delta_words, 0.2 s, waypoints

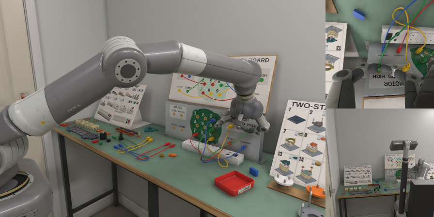R 341 276 817, 29 85 44, -77 -8 64, 4, tips 0 -16 159, 30 123 158, 0 11 160, -30 125 157. Base. Camera 416, 0 22 98, 100 1 0

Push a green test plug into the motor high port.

R right 6 down 2 away 6 tipaway 0 close 4t500515490i500500500m500478485r500500500 B500500500
